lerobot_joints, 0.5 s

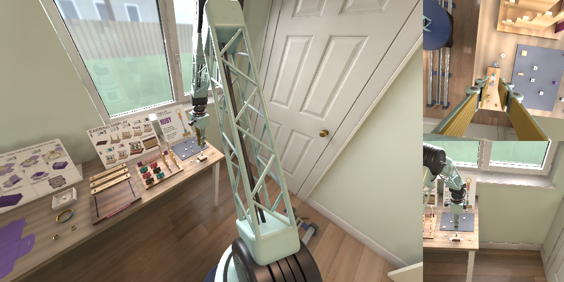R joints 22 39 106 0 35 -112, 726 -286 155, 0 0 -100, 100 0 0, 26. Torso joints 146. Base. Camera 48 156 790, 62 -50 -60, -62 -78 0
{"j1.pos": 22.4, "j2.pos": 39.0, "j3.pos": 105.7, "j4.pos": 0.1, "j5.pos": 35.3, "j6.pos": -112.5, "grip.pos": 15, "t1.pos": 146.4, "forward.pos": 0.0, "left.pos": 0.0, "turn_left.pos": 0.0}

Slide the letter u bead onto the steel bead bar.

{"j1.pos": 18.6, "j2.pos": 40.4, "j3.pos": 106.0, "j4.pos": 0.3, "j5.pos": 33.8, "j6.pos": -92.8, "grip.pos": 15, "t1.pos": 146.2, "forward.pos": 0.0, "left.pos": 0.1, "turn_left.pos": 0.0}
